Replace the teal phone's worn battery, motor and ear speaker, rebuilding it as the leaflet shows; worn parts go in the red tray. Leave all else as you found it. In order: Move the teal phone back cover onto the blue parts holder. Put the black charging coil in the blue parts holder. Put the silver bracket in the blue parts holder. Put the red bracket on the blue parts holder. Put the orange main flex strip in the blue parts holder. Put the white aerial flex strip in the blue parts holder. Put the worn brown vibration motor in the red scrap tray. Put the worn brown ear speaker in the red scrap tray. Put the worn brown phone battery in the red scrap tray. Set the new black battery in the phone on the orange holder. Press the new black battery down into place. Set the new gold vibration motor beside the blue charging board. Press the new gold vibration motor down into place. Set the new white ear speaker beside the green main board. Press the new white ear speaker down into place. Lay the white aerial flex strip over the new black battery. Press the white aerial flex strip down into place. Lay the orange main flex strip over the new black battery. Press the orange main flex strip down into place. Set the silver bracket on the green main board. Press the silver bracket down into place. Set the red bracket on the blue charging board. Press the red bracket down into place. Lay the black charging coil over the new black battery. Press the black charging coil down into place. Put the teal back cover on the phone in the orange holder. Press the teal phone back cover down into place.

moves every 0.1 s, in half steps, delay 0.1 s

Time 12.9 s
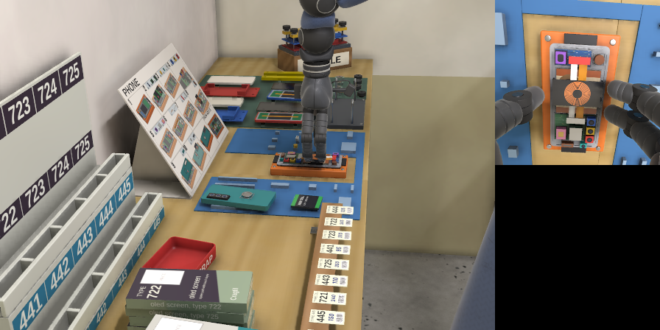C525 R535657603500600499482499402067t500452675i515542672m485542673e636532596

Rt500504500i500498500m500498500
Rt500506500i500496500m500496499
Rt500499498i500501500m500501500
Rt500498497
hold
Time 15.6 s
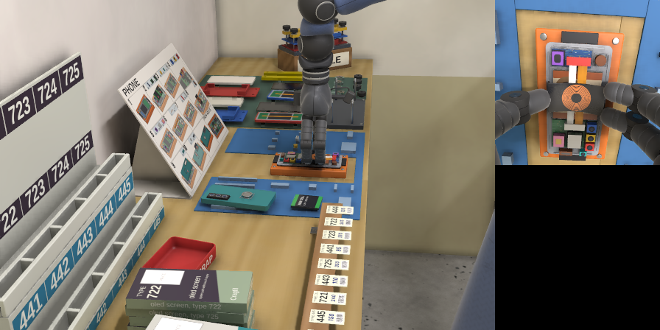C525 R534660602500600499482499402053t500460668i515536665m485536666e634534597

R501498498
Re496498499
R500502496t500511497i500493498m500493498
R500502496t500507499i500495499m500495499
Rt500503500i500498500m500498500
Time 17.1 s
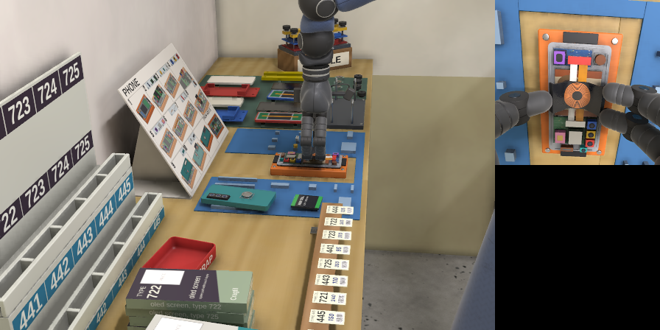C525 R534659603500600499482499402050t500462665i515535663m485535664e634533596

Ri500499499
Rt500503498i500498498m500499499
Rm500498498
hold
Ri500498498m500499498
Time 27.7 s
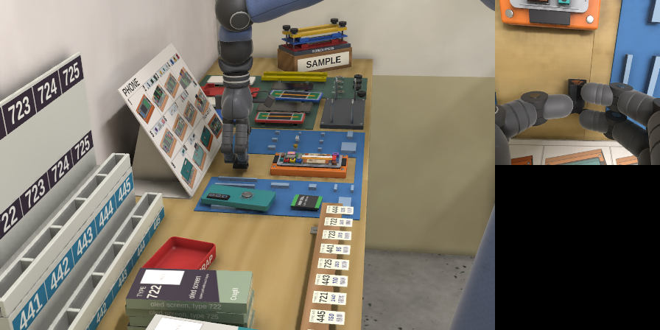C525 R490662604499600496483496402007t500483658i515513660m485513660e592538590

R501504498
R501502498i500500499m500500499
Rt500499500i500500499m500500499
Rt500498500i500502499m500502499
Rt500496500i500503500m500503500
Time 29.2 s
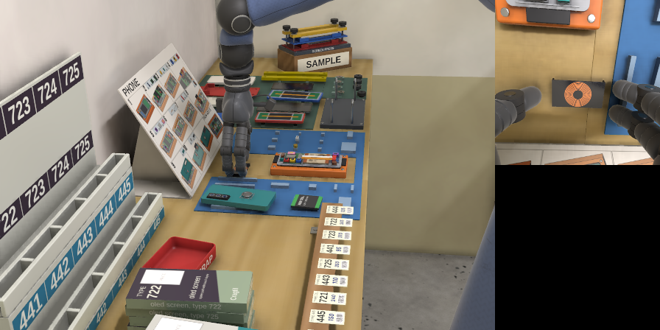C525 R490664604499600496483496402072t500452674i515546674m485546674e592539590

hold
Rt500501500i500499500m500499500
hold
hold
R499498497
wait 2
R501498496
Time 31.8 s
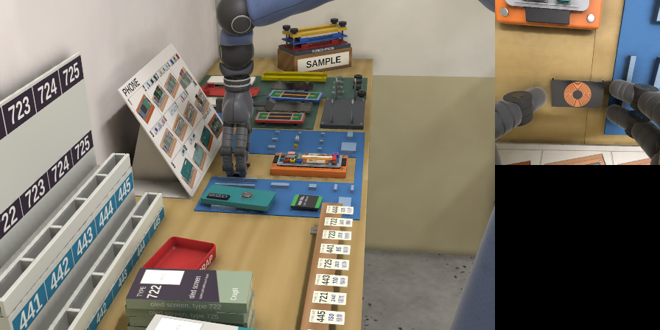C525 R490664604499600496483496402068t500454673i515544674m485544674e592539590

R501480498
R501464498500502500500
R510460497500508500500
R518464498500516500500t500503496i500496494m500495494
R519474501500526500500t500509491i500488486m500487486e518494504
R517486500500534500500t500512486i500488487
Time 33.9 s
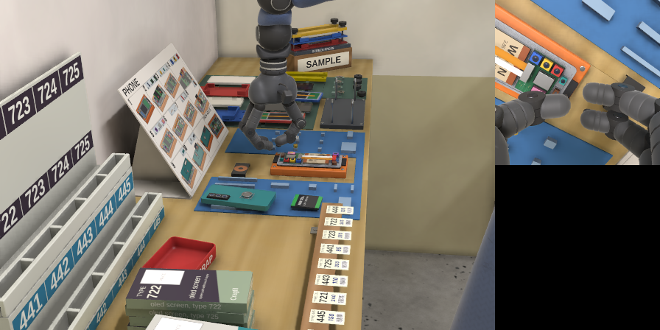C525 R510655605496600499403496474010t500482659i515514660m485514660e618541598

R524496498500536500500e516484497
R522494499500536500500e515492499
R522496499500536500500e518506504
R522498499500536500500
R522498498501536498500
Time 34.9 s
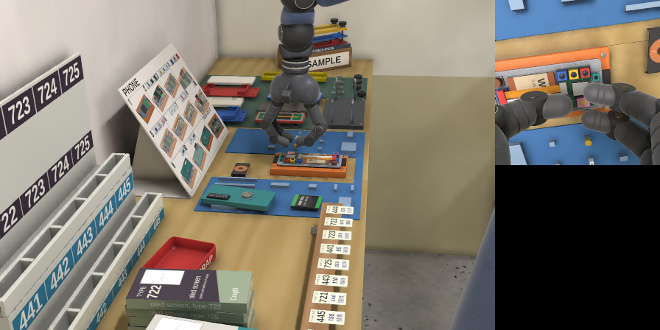C525 R522655606497600501409496542009t500483658i515515660m485515660e630542599

R516506497500530500500e504484495
R511514498500518500500e498498499
R509520499e499512504
R505516498
hold
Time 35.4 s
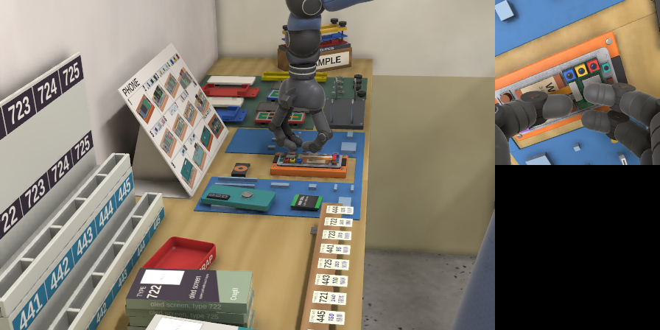C525 R526659606497600502418497558009t500483658i515515660m485515660e631541599

hold
hold
R503502499
R504508501
R502508501
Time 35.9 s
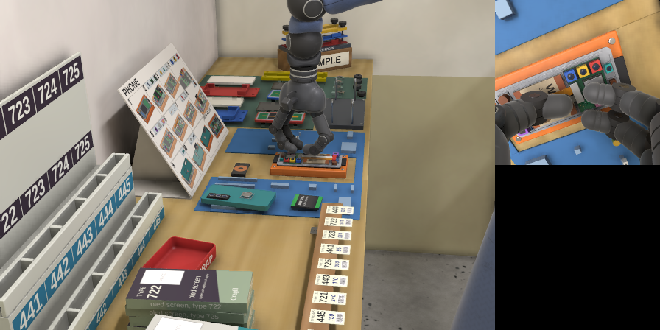C525 R526660606497600502418497558009t500483658i515515660m485515660e631541599

R501506498
R501502498
hold
Ri500500501
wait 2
Rt500505500i500496500m500495500
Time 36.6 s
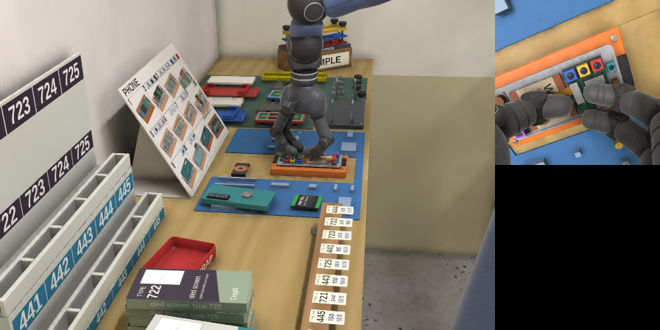C525 R526662606497600502418497558009t500483658i515515660m485515660e631542599

hold
Ri500495500
Rt500499500i500496500m500495500
Rt500499500i500501500m500499500
Rt500502498i500499499m500499499
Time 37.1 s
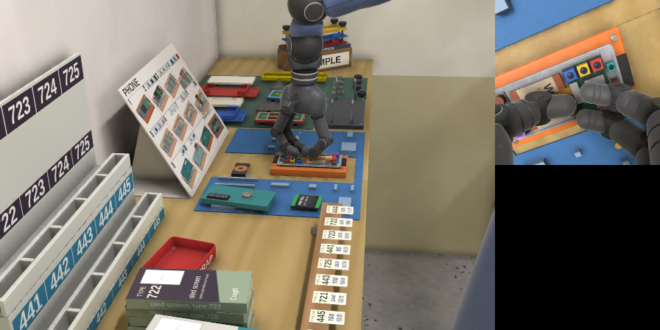C525 R526662606497600502418497558001t500487658i515512659m485509660e631542599

Rt500506497i500496498m500497498
R501498496t500508496i500494498m500495497
hold
Rt500508496i500492497
Rm500498499
hold
Ri500491496
hold
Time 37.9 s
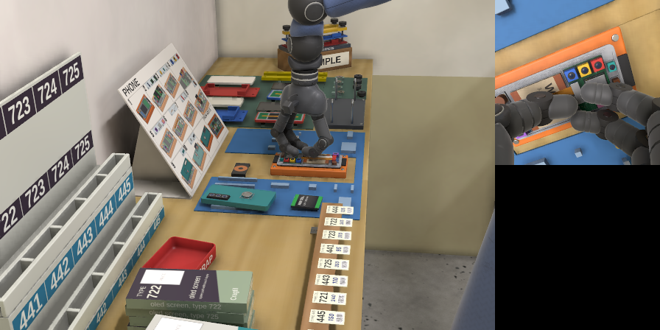C525 R527661606497600502418497558000t500488659i515512660m485504657e631542599

hold
R499498497
R499496497
R499494497
R499492497
R499490497
R501488498
R501490498
R501492498
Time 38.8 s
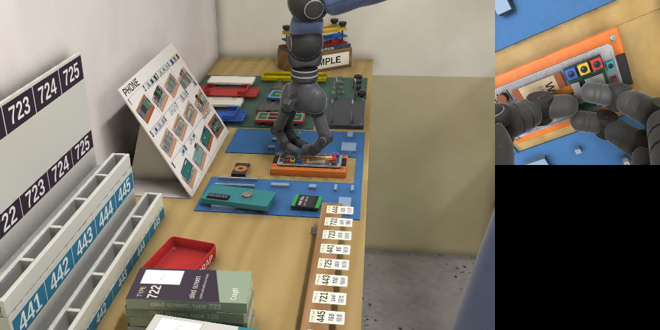C525 R527660606497600502418497558000t500489659i515512661m485504657e632541599

R499492497
R499490497t500508495i500490495m500498500
R500486496
R501484496500502500500
R501488498i500488494
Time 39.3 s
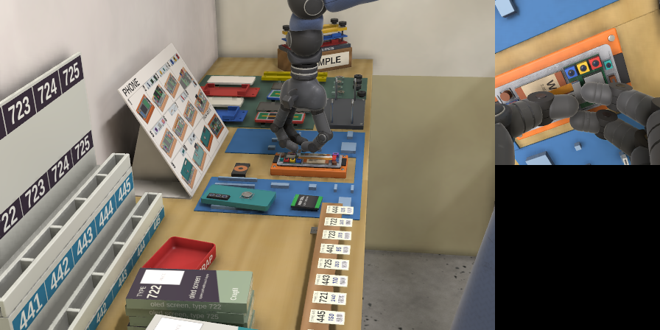C525 R527658606497600502419497558000t500490658i515513661m485503657e632540599

hold
hold
R490492503
R478486509
R456488520e455492494
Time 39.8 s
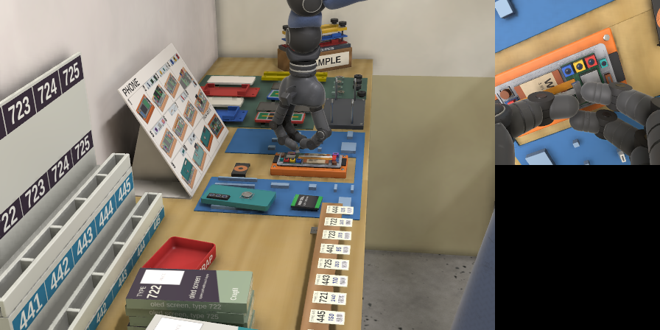C525 R524656608497600501419497558000t500490658i515513662m485503657e630540599

R439494531t500507497i500487492
R426496539
R421498541502500501500
R418500542e411510486
R421504539e412514484
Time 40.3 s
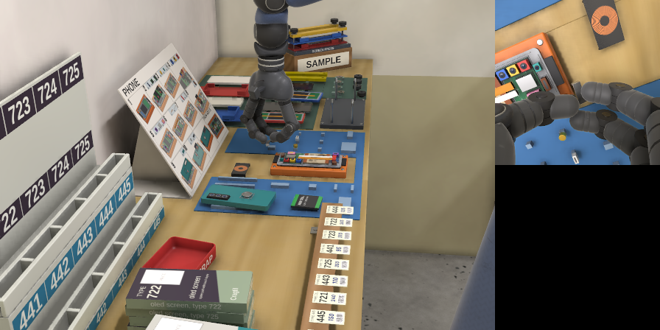C525 R504656619498600501419497558000t500490659i515513662m485503657e608540596

R443524528e433526490
R468546516i500486491e458534497
R489542507e480534503
R498530499e492528505
R500512496
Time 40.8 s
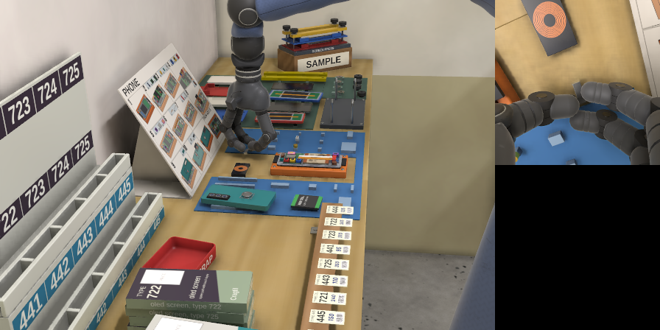C525 R496665624497600502419497558000t500490659i515513662m485503657e598546595

R500502496
hold
hold
R502500501
R502504501
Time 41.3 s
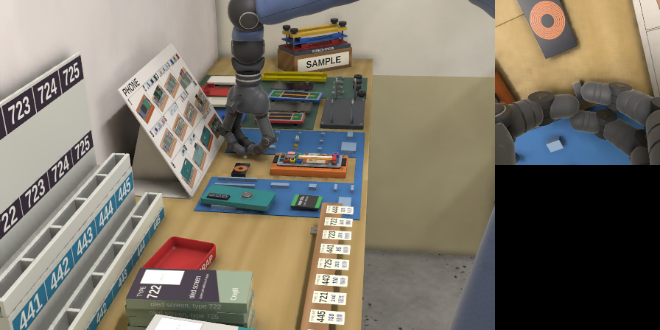C525 R495666624497600502419496558000t500490659i515513662m485503657e598546595

R502506501
R501504498t500505498i500489493
Rt500502499i500496498m500499500
Rt500500499i500501501m500501500
Rt500498499i500503501m500502500
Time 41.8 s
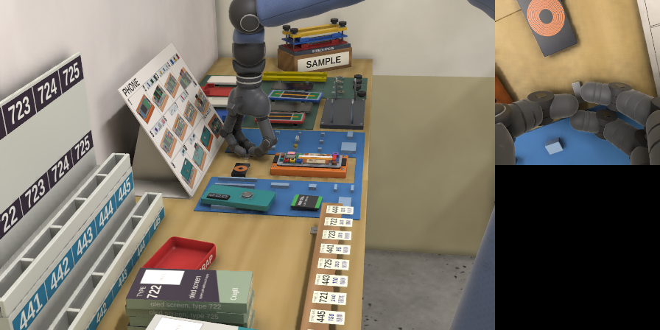C525 R496668624497600502419496558000t500489660i515512662m485503658e598547595

Rt500497500i500505501m500504500
Rt500494500i500506500m500510501
Ri500503499m500510502
Ri500500498m500508502
hold
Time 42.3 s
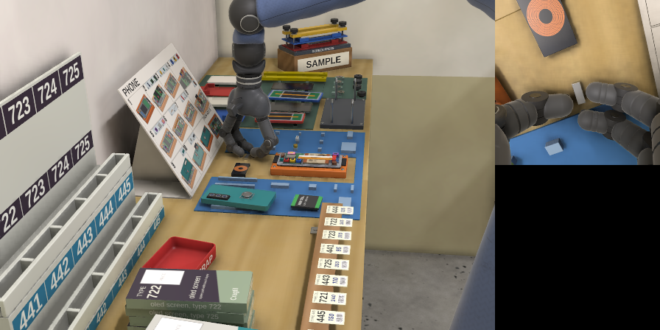C525 R496668624497600502419496558010t500483659i515517661m485514659e598547595

Rm500502501
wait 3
R501498498
R501500498
R501502498
hold
R499498497
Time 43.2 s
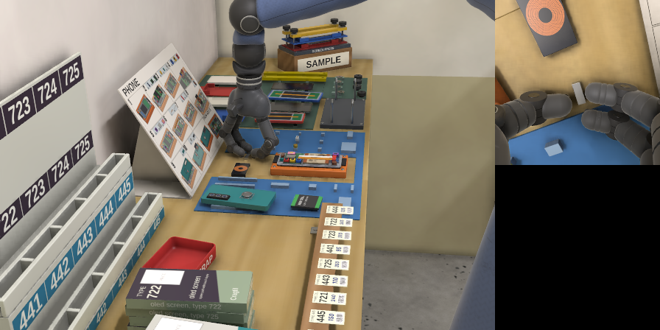C525 R496669625497600502419496558010t500483659i515517661m485515660e598548595

hold
Rm500501501
Rm500502501
hold
R501492496
R501486496
R501484498
R499482497
R499482497m500499500
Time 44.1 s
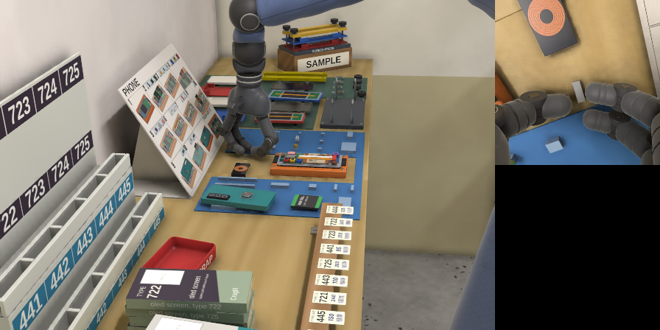C525 R496666625497600502419496558011t500483659i515517660m485517660e598547595

R501484498
hold
hold
hold
R500480496
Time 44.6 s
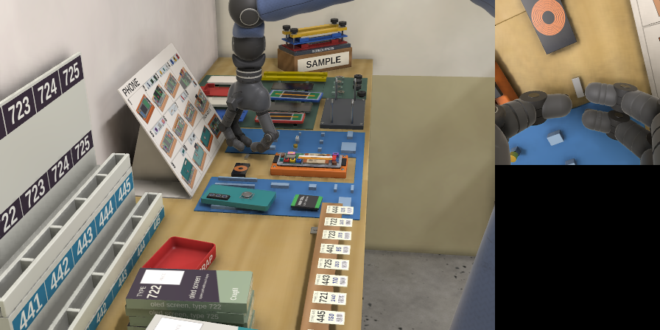C525 R496664625497600502419496558011t500483659i515517660m485516660e599546595

R502462494500498500500e500484496
R517452489500492500500e516474497
R534452483500484500500e533474502
R552470475500474500500t500501500i500498500m500499500e551478506
R565488469500468500500
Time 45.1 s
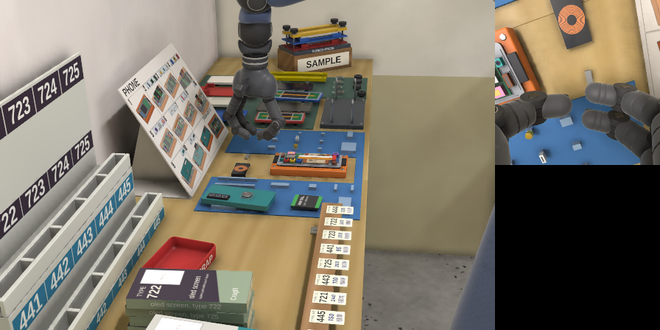C525 R503655621496600502412496548010t500483659i515516660m485516660e607538595

R571496464498466499500
R571496464498464499500
R571498463498464499500e566494507
R572498463498464499500e563492504
R572496463498464499500e563494502
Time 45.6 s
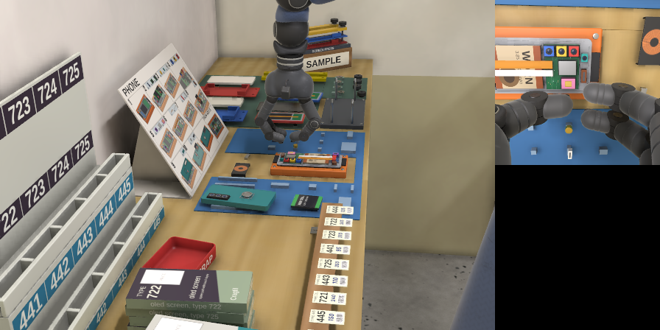C525 R522655611496600500401496515009t500484659i515515660m485515660e628535597

R571496464498464499500e563498502
R571496464499464497500e561500501
R571498464497466497500e559502501
R561504469496468499500e553508501
R548510475498472499500e540508500
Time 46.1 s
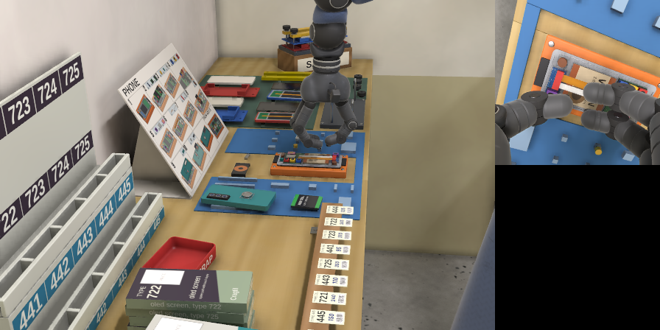C525 R541655602496600498402496482009t500484659i515515660m485515660e647534597

R530520483
R514522492501496498500
R504514495
hold
hold
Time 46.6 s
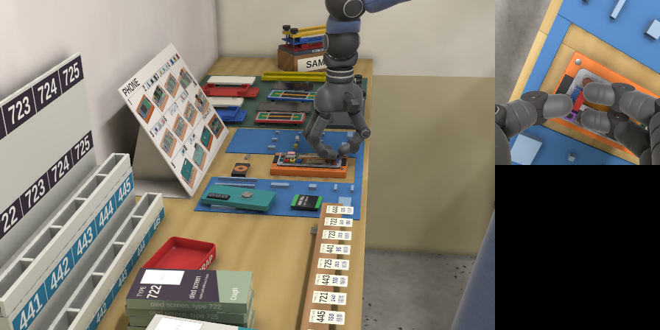C525 R546660600497600498403497475009t500484659i515515660m485515660e649536597

hold
R500502496
R498508493
R496508494
R497504497
hold
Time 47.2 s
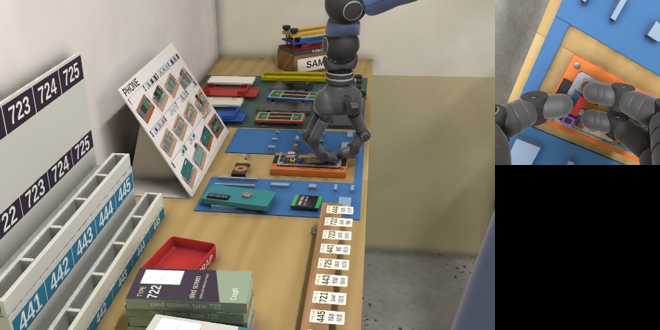C525 R545662599497600497403497475008t500484659i515515660m485515660e648537598

R501498496
Ri500501500
hold
hold
Rt500505499i500495500m500495500
hold
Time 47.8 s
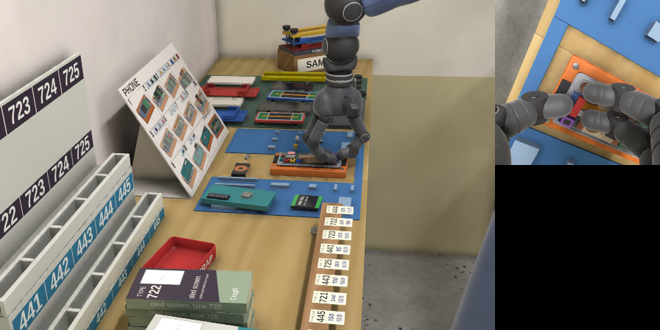C525 R545662599497600497403497475008t500484659i515515660m485515660e648537598

Rt500505500m500495500
Rt500504500i500495500m500495500
Rt500500499i500500499m500499499
Rt500501498i500500499m500497498
Rt500503497i500499499m500496497
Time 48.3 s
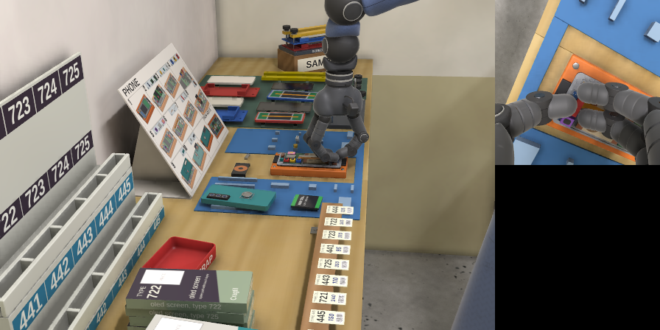C525 R545662599497600498403496475000t500488659i515509659m485511661e648537598

hold
R501498498
hold
Rt500504498i500499500m500495498
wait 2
R501496498
R501494498
R499492497
R499492497
R499490497t500505498i500499500m500493497
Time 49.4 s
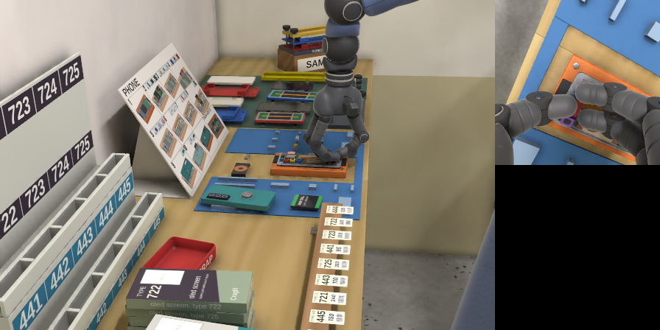C525 R545661599497600497403497475000t500488659i515507659m485512661e648537598

R501488498
R501488498t500505497
R500492496t500503499i500498500m500497499
R499494497
R501492498498500499500t500502499
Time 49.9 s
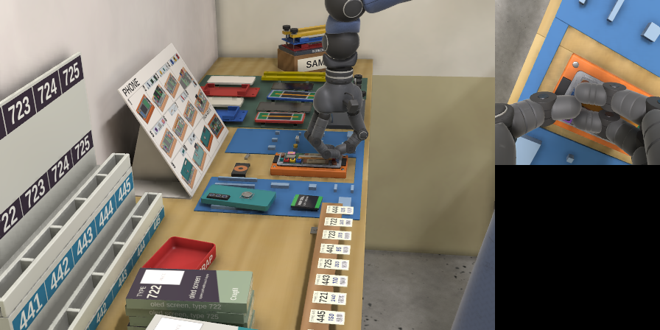C525 R545660599497600498403497475000t500492657i515506659m485506659e649536597

R501486498497500501500t500502499i500498499m500498499
R501484496m500497499
R501488496t500501500i500499500m500499500
Rt500500501i500500501m500500501
hold
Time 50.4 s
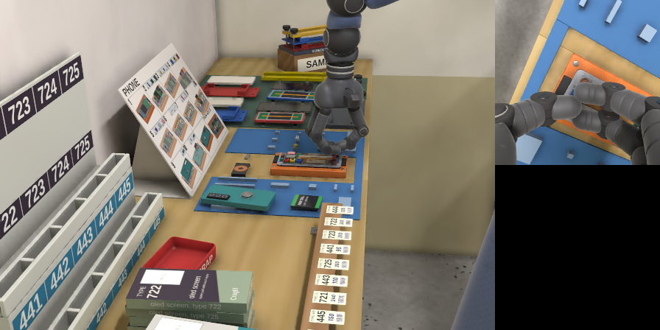C525 R545657599496600496403496475000t500492658i515506659m485506659e650536597

hold
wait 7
R499502497
R499506497498500499500t500498500i500501500m500502500
R499508497t500495500i500506500m500506500
R501506498t500492500i500508500m500508500e494502500
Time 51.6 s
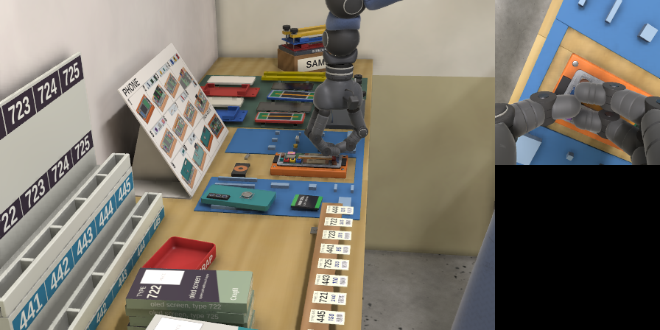C525 R545659599497600495403496475000t500491658i515507660m485507660e649537598

R501502498i500507500m500507500
hold
hold
Ri500501500
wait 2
R500502496
